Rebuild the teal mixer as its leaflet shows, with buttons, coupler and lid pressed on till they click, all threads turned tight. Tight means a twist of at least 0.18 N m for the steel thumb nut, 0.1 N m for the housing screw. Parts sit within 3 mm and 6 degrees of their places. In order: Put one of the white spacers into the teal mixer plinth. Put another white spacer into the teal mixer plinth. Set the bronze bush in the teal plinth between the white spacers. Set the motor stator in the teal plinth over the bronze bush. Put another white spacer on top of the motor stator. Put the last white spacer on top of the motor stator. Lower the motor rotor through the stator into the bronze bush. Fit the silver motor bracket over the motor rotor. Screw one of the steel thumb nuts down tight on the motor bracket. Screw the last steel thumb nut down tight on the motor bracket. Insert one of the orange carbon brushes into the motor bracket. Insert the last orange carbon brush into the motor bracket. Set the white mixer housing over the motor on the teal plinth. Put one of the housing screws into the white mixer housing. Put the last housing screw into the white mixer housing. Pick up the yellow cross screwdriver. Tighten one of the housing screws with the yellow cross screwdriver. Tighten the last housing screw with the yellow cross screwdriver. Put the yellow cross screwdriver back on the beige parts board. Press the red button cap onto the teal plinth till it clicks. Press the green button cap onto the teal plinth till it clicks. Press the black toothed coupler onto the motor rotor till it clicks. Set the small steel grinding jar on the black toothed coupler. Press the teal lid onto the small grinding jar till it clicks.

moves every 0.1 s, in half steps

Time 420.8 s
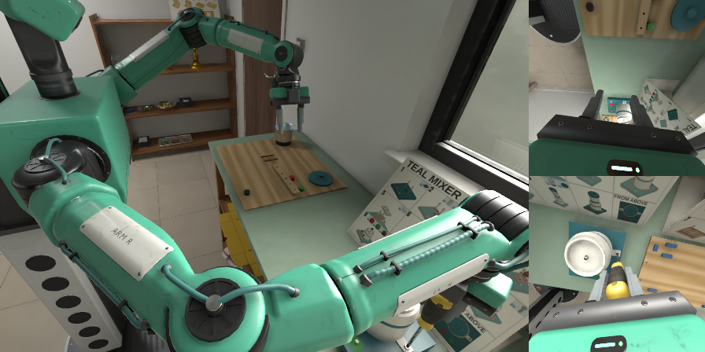C535 R583617311503600501560499420033e494573281 L525588430508593464598500521050e443525501

R498502499501602498500e503498504 Le504512497
R496502498501602498500
R498502499500602500500
R497502501500602500500
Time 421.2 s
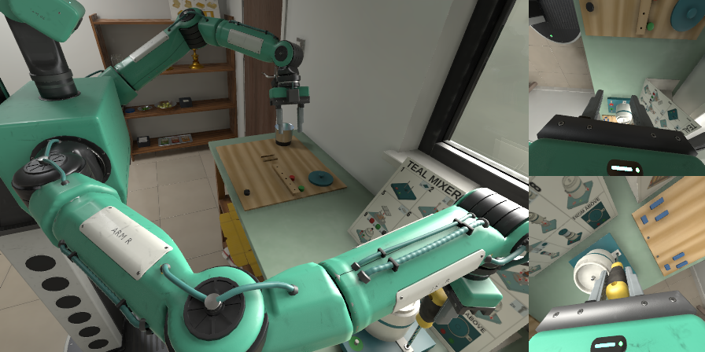C535 R584617311504600498487499401032e494573281 L525588430508593464598500521050e443526501

R496502500501602498500e507498508
R496502500501602498500
R496502500501602498500
R497502501500602500500
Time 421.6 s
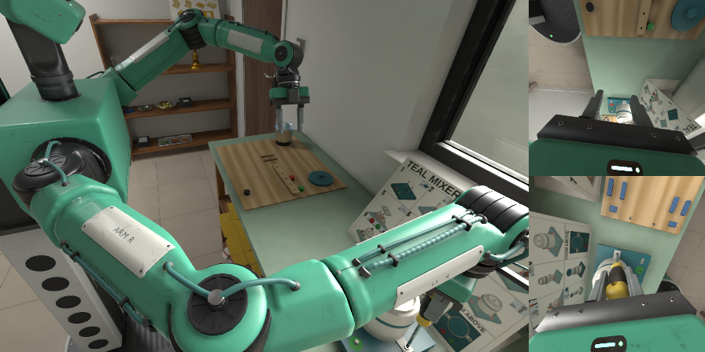C535 R583617310503600495421499438032e494573282 L525588430508593464598500521050e443526501

R497502501500598500500e507500513
R495502502501574498500
R496502500501548498500
R497502501502536501500
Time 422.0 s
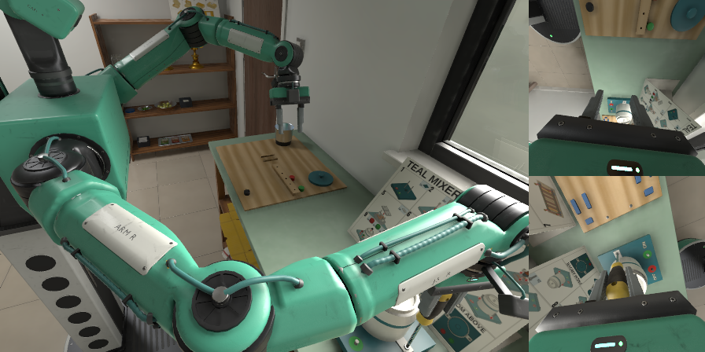C535 R583617310501600494401501490033e495573283 L525588430508593464598500521050e443525501

R497502501502534501500
R496502503500534500500
R496502503500538500500
R496502503501562498500e504500509 Le502504496
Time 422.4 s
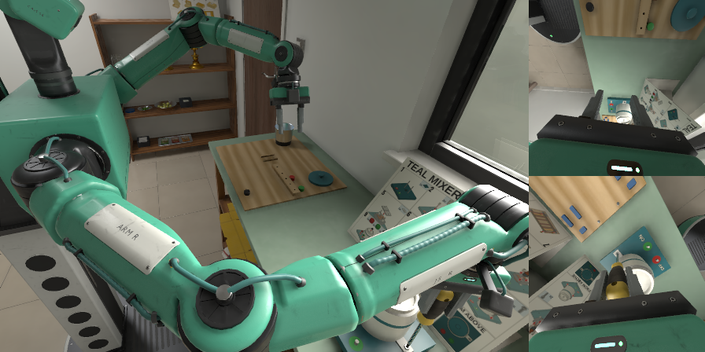C535 R583617310499600494401500517032e496573284 L525588430508593464598500521050e443525501

R496502500501580498500
R497502501503556499500
hold
R496502503500504500500
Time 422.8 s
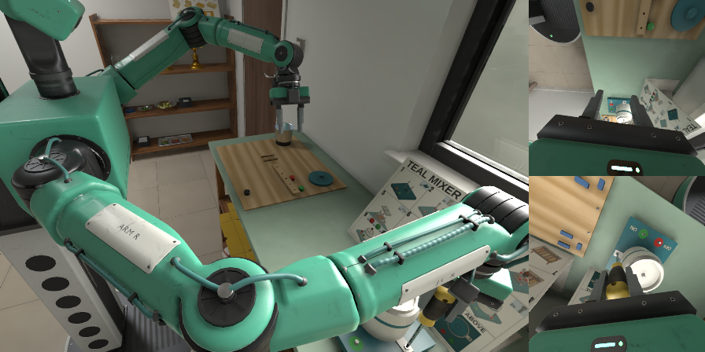C535 R583617310498600495415501553033e496573284 L525588430508593464598500521050e443525501

hold
hold
R497498501
R497494501
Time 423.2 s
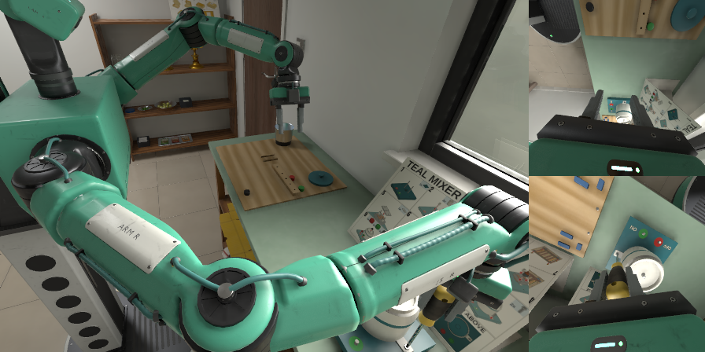C535 R583617310498600495416501554033e496573284 L525588430508593464598500521050e443525501

hold
hold
hold
hold
R496494503
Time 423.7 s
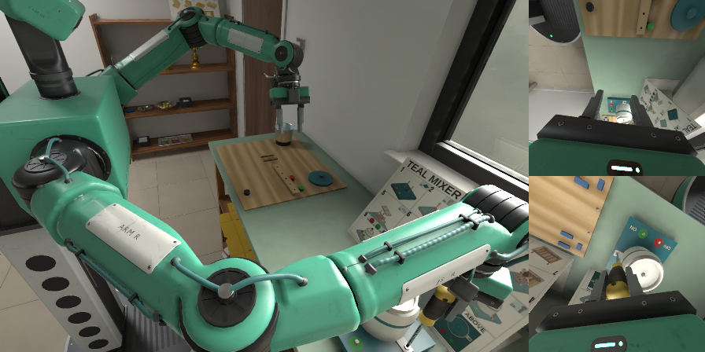C535 R583617310498600495415501553032e496573284 L525588430508593464598500521050e443525501

R496494503500502500500
hold
R497496501500494500500
R497496501500456500500
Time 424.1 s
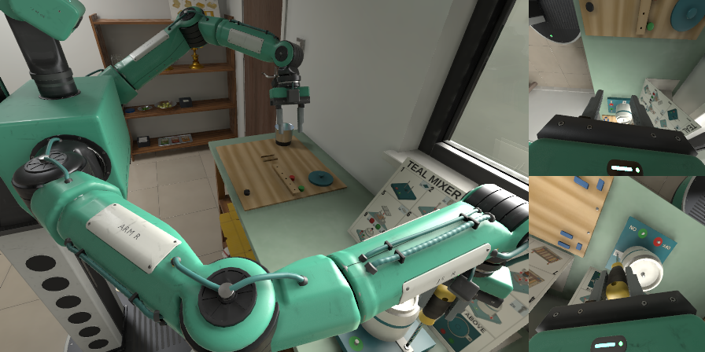C535 R583617310498600495415501553032e496573284 L525588430508593464598500521050e443525501

R497496501500416500500e503498504
R497496501500402500500
R497496501500400500500
R497496501500400500500e502496501
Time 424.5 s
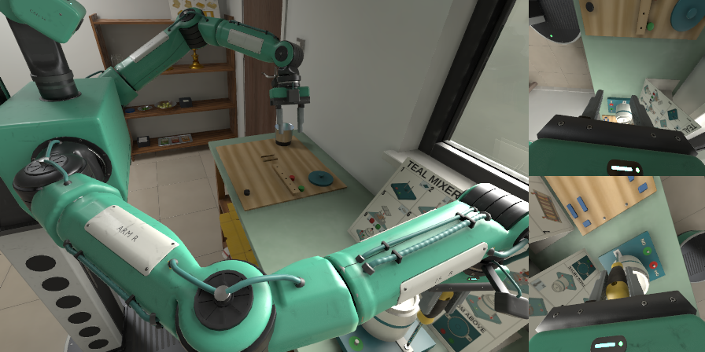C535 R583617310501600495401500486033e495573283 L525588430508593464598500521050e443525501

R497496501500400500500
R499496502500398500500
R499496502500398500500
R497496501500400500500e502496501
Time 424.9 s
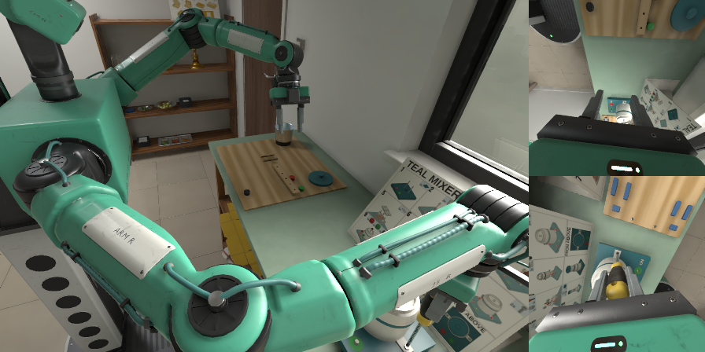C535 R583617310504600497439500421033e494573281 L525588430508593464598500521050e443526501

R496498503500400500500
R496498503500400500500
R496498503500400500500
R497496501498400499500e503498504
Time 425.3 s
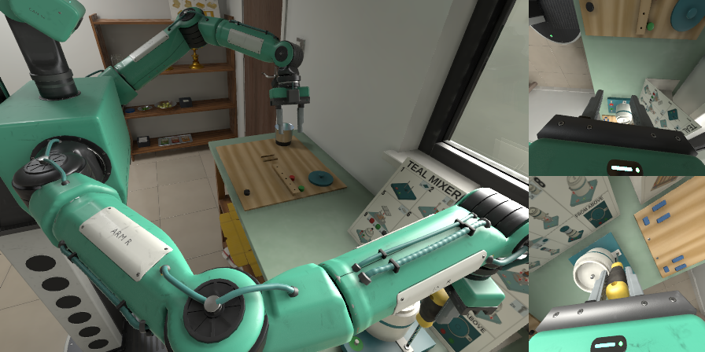C535 R583617311504600500511499401032e493573280 L525588430508593464598500521050e443525501

R497496501498398499500 Le505506498
R495496502500398500500e505498507
R495496502499400502500 Le504512496
R496494503500400500500e509496513
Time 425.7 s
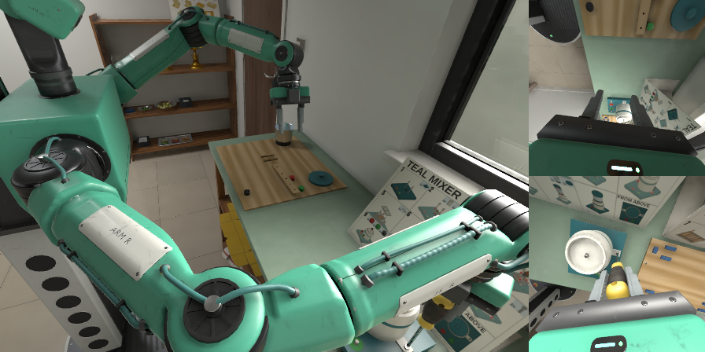C535 R583616311503600502577499437032e493573281 L525588430508593464598500521050e443525501

R496498503500400500500
R496494503500400500500
R495496502498400499500
R496496500498398499500e509496513
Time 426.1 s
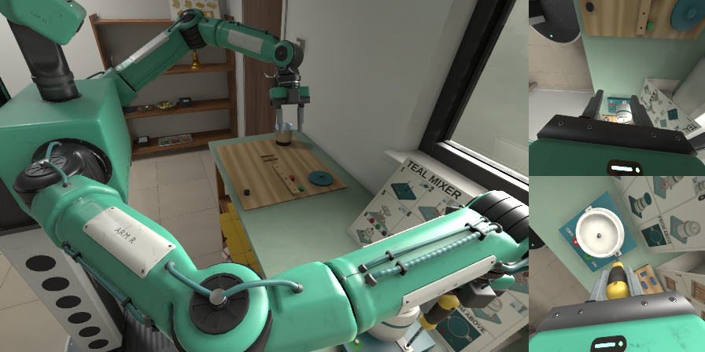C535 R583617311500600503600500508032e494573282 L525588430508593464598500521050e443526501

R497496501500398500500
R496496503500400500500
R495498502500400500500
R496496500500400500500e508496511
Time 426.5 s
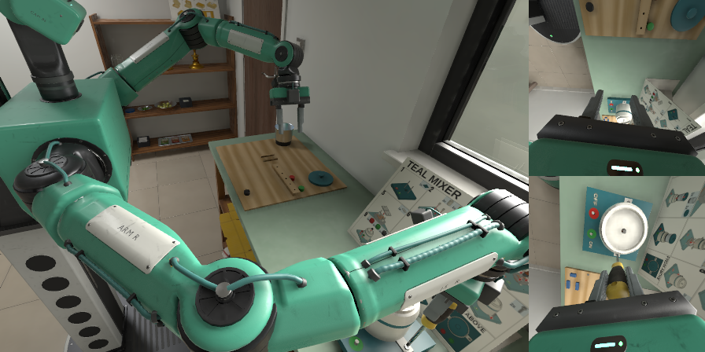C535 R583617311497600502566501575032e495573284 L525588430508593464598500521050e443526501

R496498498500406500500 Le507500499
R496502500500442500500
R496506503500488500500
R498504504500540500500e504496506
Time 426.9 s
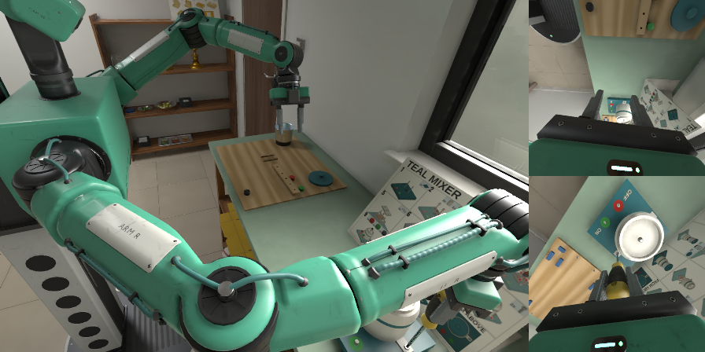C535 R583617311496600500528501596032e496573284 L525588430508593464598500521050e443526501

R498504504501580498500
R499504502501598498500
R499502502501602498500
R499502502501602498500e499502497
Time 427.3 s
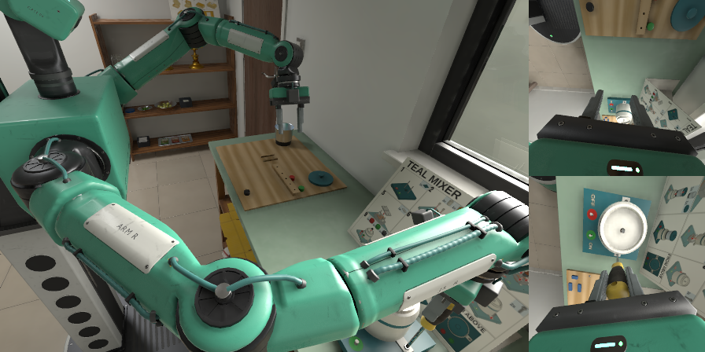C535 R583617311497600502582501557032e495573283 L525588430508593464598500521050e443525501

R499502502501602498500
R499502502501602498500
R500502500501602498500
R500502500501604498500e498500499
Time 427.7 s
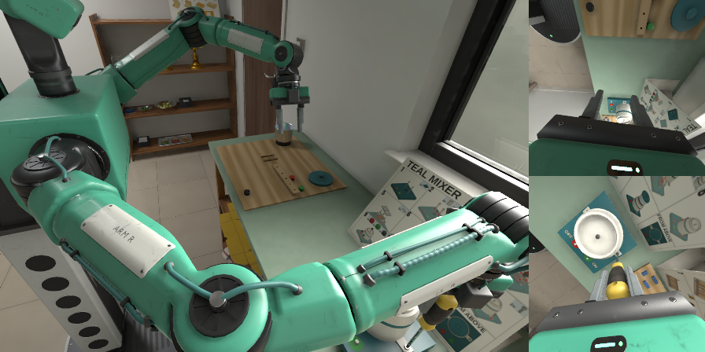C535 R583617311501600503599500485032e494573282 L525588430508593464598500521050e443525501

R498502499501604498500
R498502499500602500500
R498502499500602500500
R497502501500602500500e499498502
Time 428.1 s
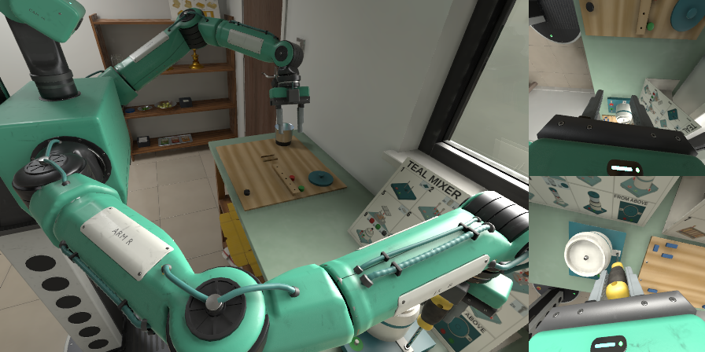C535 R583617311503600501560499420032e493573281 L525588430508593464598500521050e443526501

R498502499501602498500
R498502499500602500500
R498502499500604500500
R496502500500604500500e505498507
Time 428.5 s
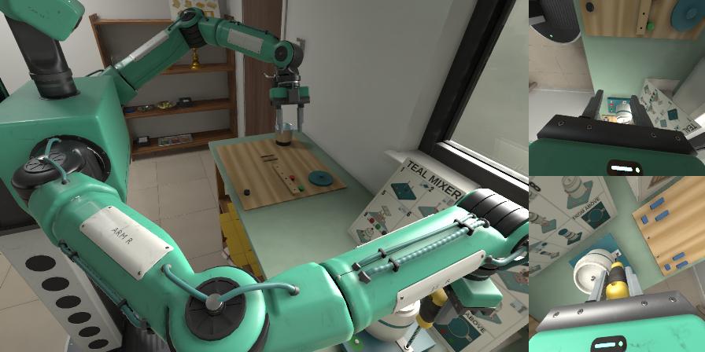C535 R584617311504600498487499401032e494573281 L525588430508593464598500521050e443525501

R496502500501602498500
R496502500501602498500
R496502500500602500500
R497502501500602500500e510498516
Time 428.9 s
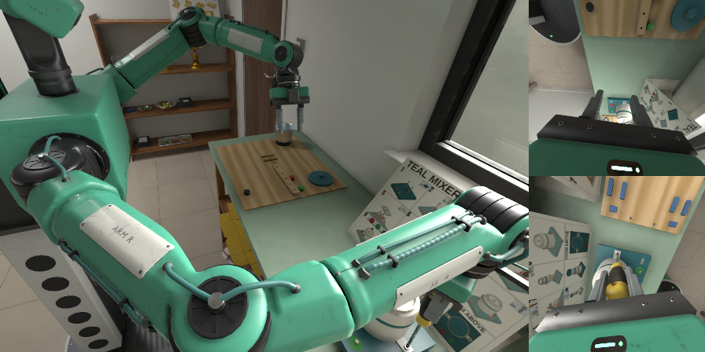C535 R583617310503600495421500438032e494573282 L525588430508593464598500521050e443525502

R496502500500602500500
R496502500501602498500
R496502500501598498500
R496502500501574498500
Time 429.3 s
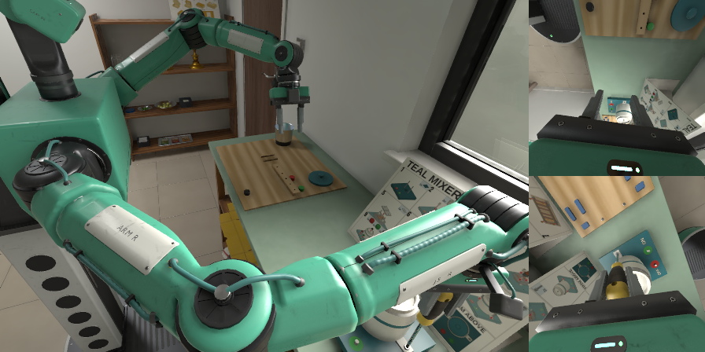C535 R583617310500600494400500509032e495573283 L525588430508593464598500521050e443526501

R497502501500548500500
R497502501500536500500e506500510
R496502503500534500500
R497502501500534500500
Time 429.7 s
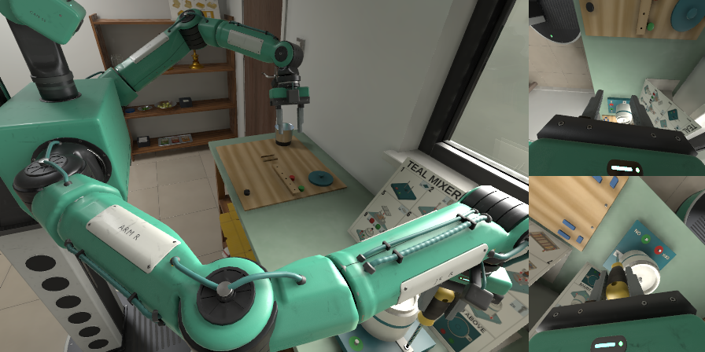C535 R583618310499600494408501540032e496573284 L525588430508593464598500521050e443526501

R497502501500532500500
R496502500501520498500
hold
R497502501
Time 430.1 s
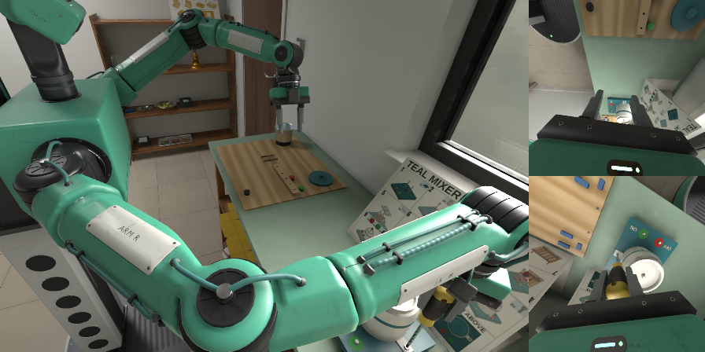C535 R583618310498600495415501553032e496573284 L525588430508593464598500521050e443526501

hold
hold
R497498501
R497496501500502500500
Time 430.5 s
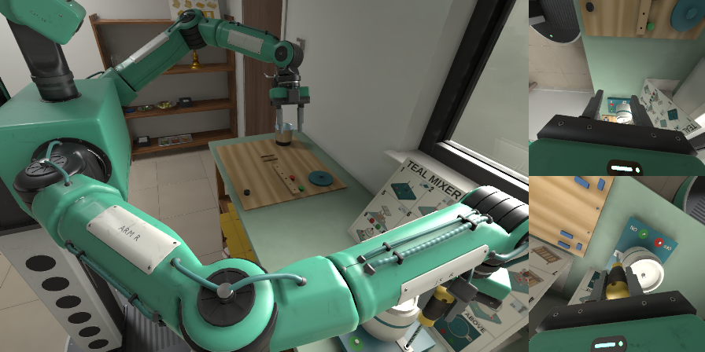C535 R583617310498600495415501553032e496573284 L525588430508593464598500521050e443526501

R497494501
R496494503
hold
hold
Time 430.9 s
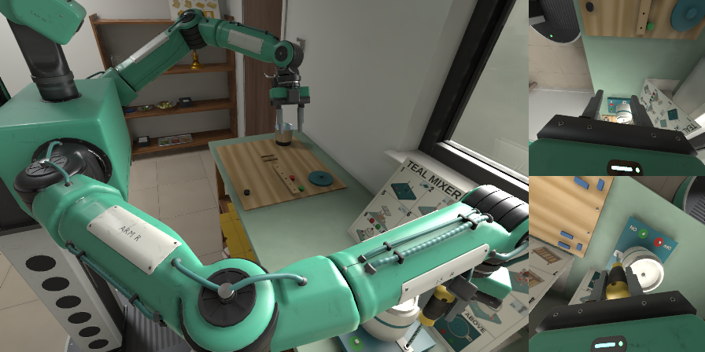C535 R583617310498600495416501554032e496573284 L525588430508593464598500521050e443526501

hold
hold
R497496501500494500500
R497496501500458500500
R497496501500418500500
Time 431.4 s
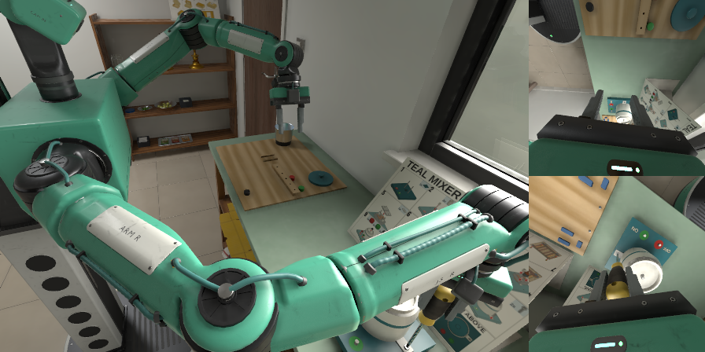C535 R583617310499600495409501542032e496573284 L525588430508593464598500521050e443526501

R497496501500400500500
R497496501500398500500e502496501
R499496502500400500500
R499494502499400502500
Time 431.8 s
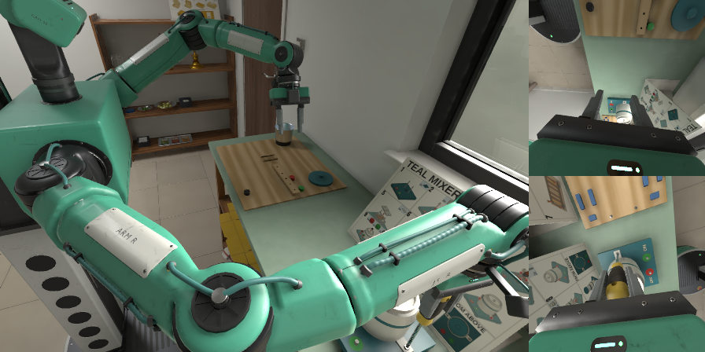C535 R583617310502600495406500467032e494573282 L525588430508593464598500521050e443527501

R497496501499400502500
R497498501500400500500e501498498
R497496501500400500500
R496498503500400500500
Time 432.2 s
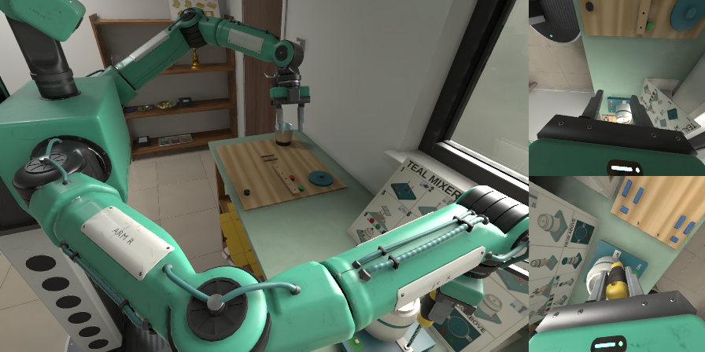C535 R584617310504600497455499411032e494573281 L525587430508593464598500521050e443525501

R496498503500400500500
R498496504499398502500e504498509
R496496503499398502500
R496494503500400500500
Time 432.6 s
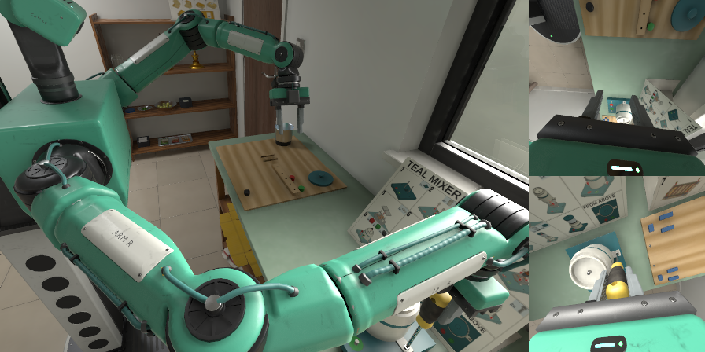C535 R583617311504600500530499405032e493573281 L525588430508593464598500521050e443527501

R496494503500400500500
R495498502500400500500e505496507
R495498502500400500500
R497496501500400500500
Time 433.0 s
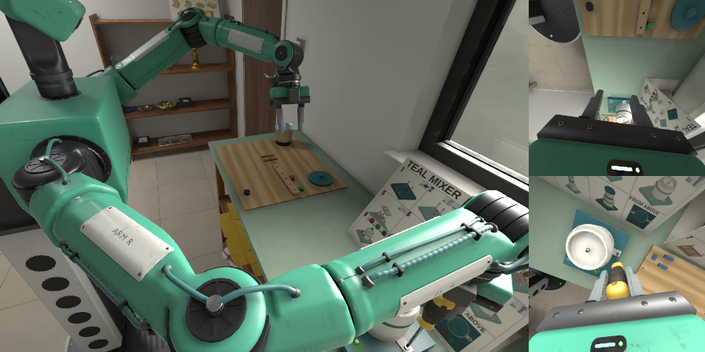C535 R583617311502600503588500452032e494573281 L525587430508593464598500521050e443525501

R496498503498398499500
R496496503498398499500
R495496502500400500500e508494515
R496496500500400500500
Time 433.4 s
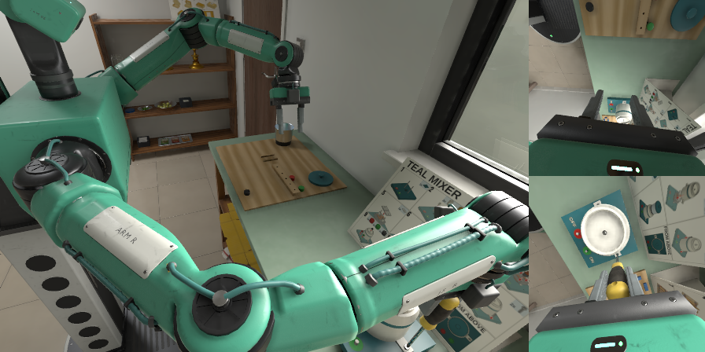C535 R583617311498600503596501527032e495573283 L525588430508593464598500521050e443526501

R496494500500400500500
R496496500500400500500
R496498500500398500500e508496511
R497498501500406500500
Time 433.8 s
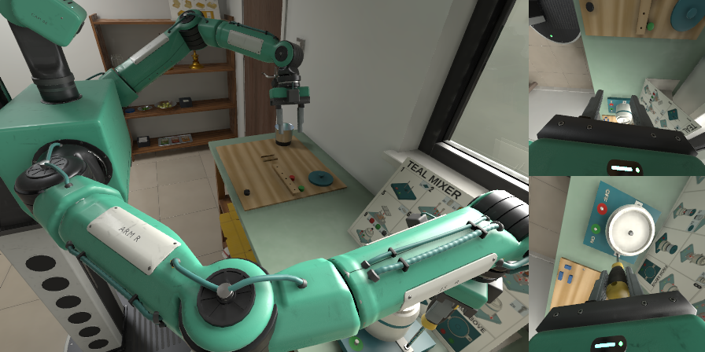C535 R583617311496600501550501587032e496573284 L525588430508593464598500521050e443526501

R497502501500442500500
R496506503500488500500
R496504503501540498500
R497506501501580498500
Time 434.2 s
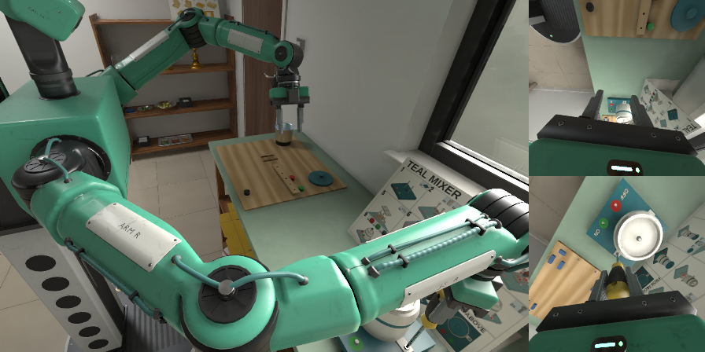C535 R583617311496600500539502592032e496573284 L525588430508593464598500521050e443525501

R499504502501598498500e499502502
R499504502500604500500
R499504502500604500500
R499504502501602498500
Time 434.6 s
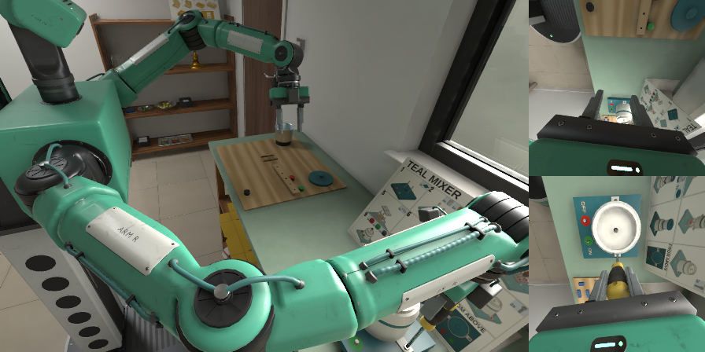C535 R583618311498600502591501540032e495573283 L525587430508593464598500521050e443527501

R498504499501602498500e498500495
R498504499501604498500
R500504500500604500500
R500504500500602500500
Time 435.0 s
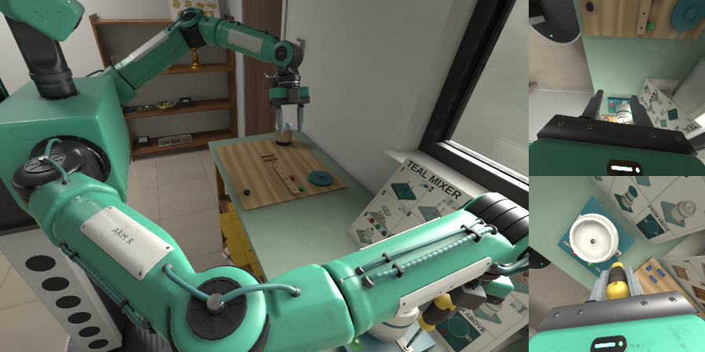C535 R583618311501600503594500465032e494574281 L525588430508593464598500521050e443526501

R497504501500602500500e500500500 Le502504496
R497504501501598498500
R498504499500576500500
R498504499500550500500
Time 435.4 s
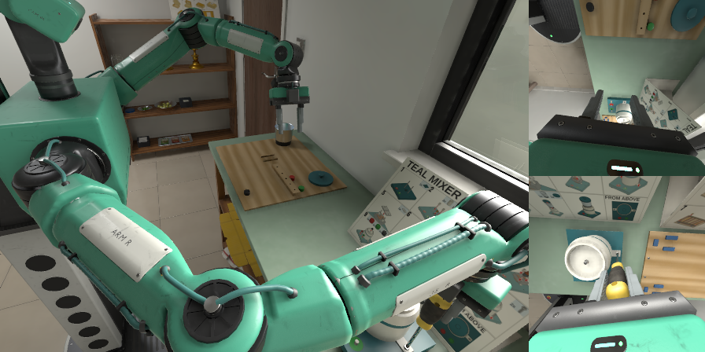C535 R583618311504600501552499414032e493574281 L525588430508593464598500521050e443526501

R497498501500484500500
hold
hold
hold
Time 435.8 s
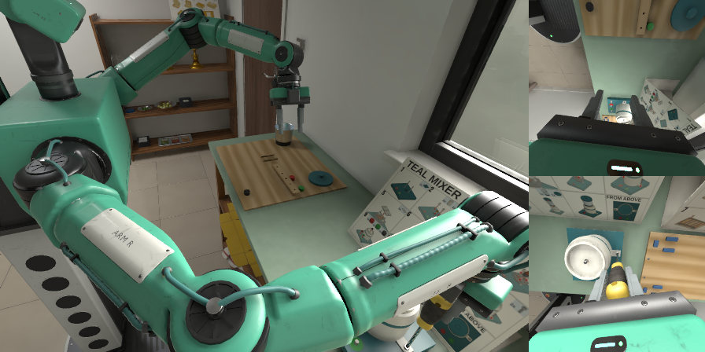C535 R583618311503600501558499419032e493574281 L525588430508593464598500521050e443526501

hold
R497502501501512498500
R497504501501526498500
R497506501499530497500
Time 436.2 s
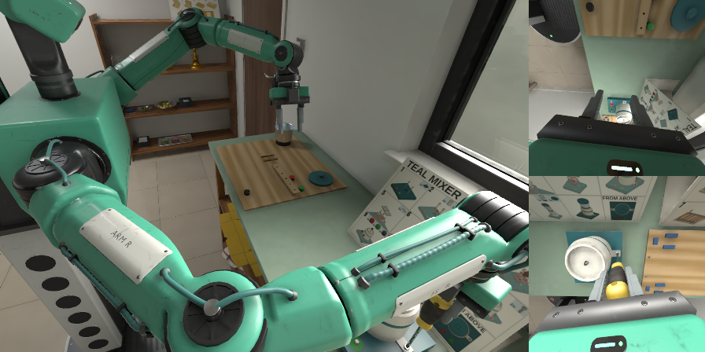C535 R583618311504600501550499413032e493574280 L525587430508593464598500521050e443526501

R498506499500528500500
R498506499500518500500
hold
hold
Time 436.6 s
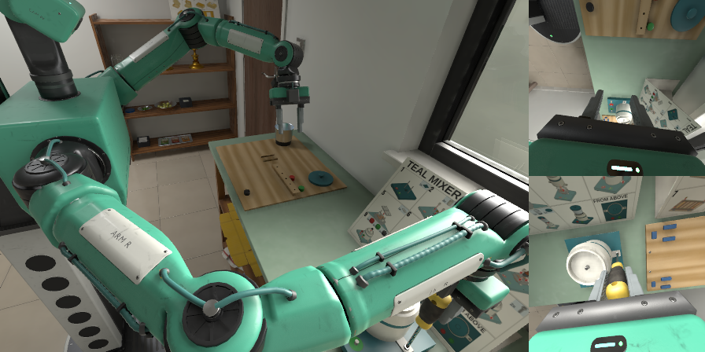C535 R583618311505600500539498408032e493574280 L525588430508593464598500521050e443526501

hold
R498504499500492500500
R498500499500482500500
R497492501500484500500
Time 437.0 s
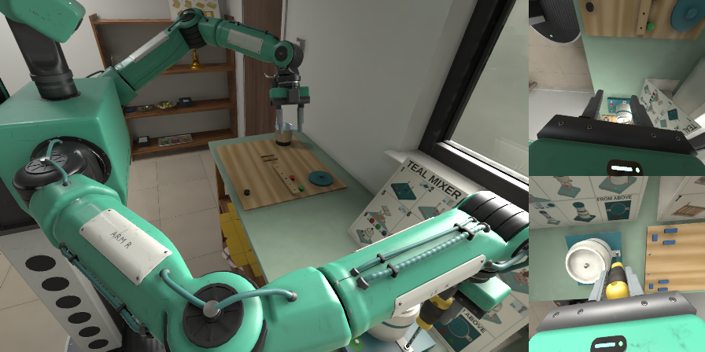C535 R583618311504600501546499411032e493574280 L525588430508593464598500521050e443526501

R497480501
R496462503e506482510
R496446503e505478512
R495430502e508472515
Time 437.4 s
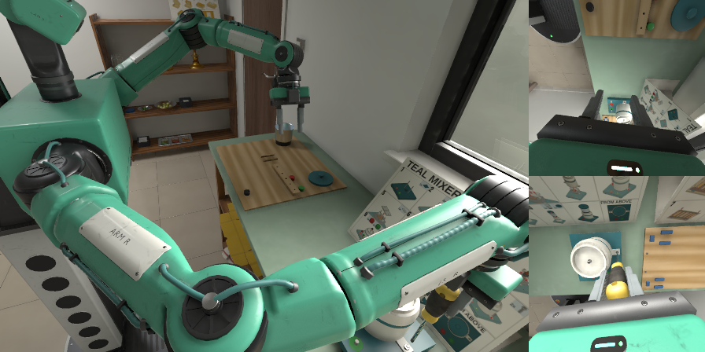C535 R583609311505600501548499412032e493571281 L525587430508593464598500521050e443526501

R496418503
R496414503
R493414510501498498500
R484426528504492493500
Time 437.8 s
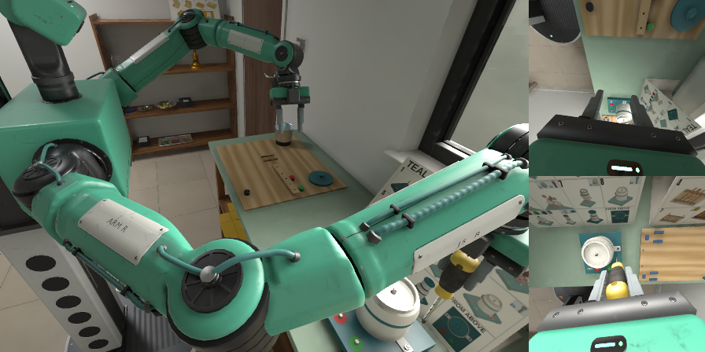C535 R583591312506600502549499413032e495565284 L525588430508593464598500521050e443526501

R475440550506484487500
R464470572512474481500
R456496588518468478500e475518461
R453512595520466478500
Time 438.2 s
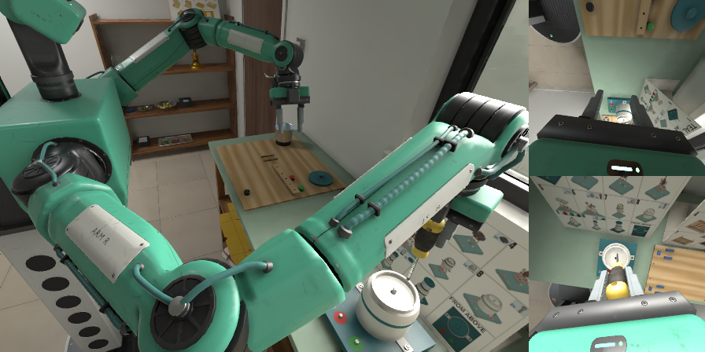C535 R575587329519597514565498424032e490565278 L525587430508593464598500521050e443526501

R451514599521466481500
R450516600521466481500
R450514600522466482500
R448514599524466483500e492518489
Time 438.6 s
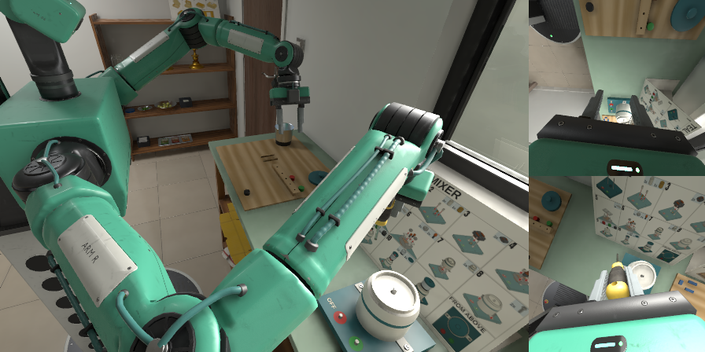C535 R565590351526590534582498443032e486571272 L525588430508593464598500521050e443526501

R449514598525466486500e495516493
R448514599526466488500e499522497
R447514599528466489500e502522501
R447514599528466489500
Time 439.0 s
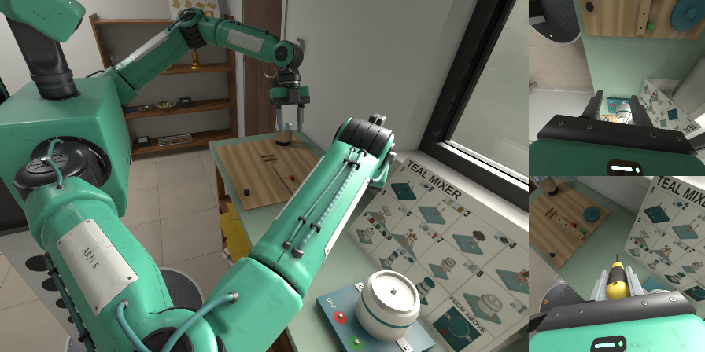C535 R554594372522579557594499466032e485575271 L525588430508593464598500521050e443526501

R445512598529466492500
R444512599528466494500
R444512599530468495500
R442512599529468496500e523534529
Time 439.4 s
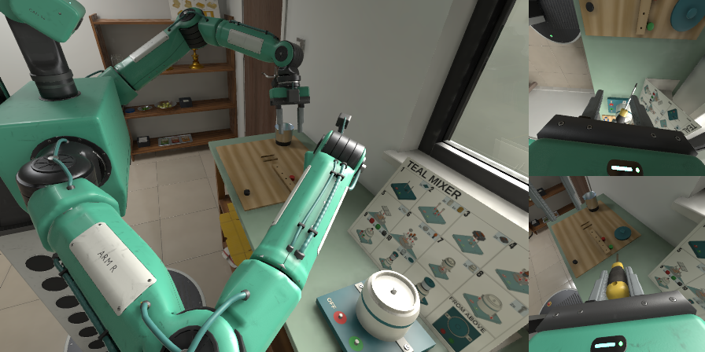C535 R542597393508564577599499490032e488581274 L525588430508593464598500521050e443526501

R442512594530466499500e528534538
R445512589527468500500e530538544
R450510582524472501500e529540546
R458506566521478504500
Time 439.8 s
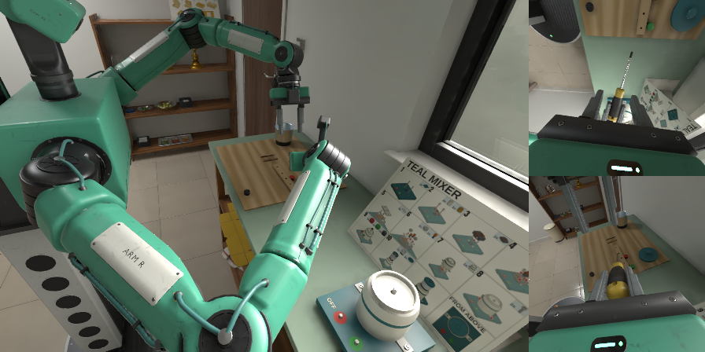C535 R531599412489548587599499513032e494589282 L525588430508593464598500521050e443526501

R468504547516484504500 L497500501
R477502529509488500500 L498514495
R488500516504494500500 L499532488
R494498508502498501500 L500544482
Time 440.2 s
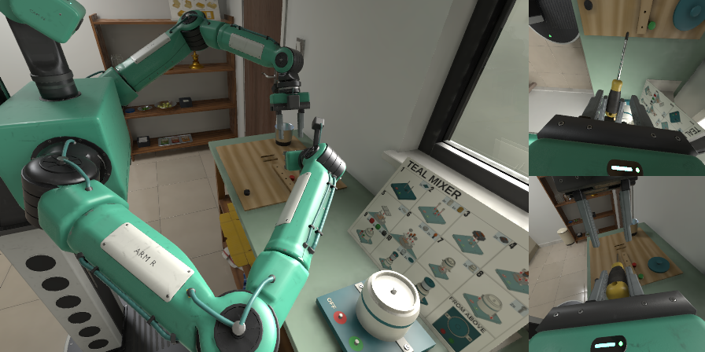C535 R527600418482542589598499520032e496594287 L526593428508593464598500521050e444527501

L501550480
L501550480e521522486
L502548483e521520486
L500538487e517518488
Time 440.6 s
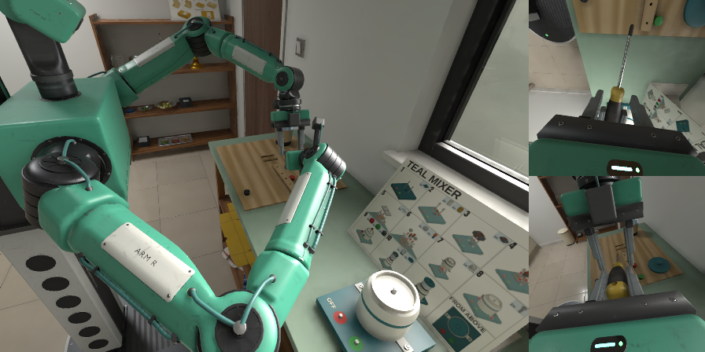C535 R527600418482542589598499520032e496594287 L527604424508593464598500521050e448531498

L500524491
L497510496
L496502500500500500468
hold
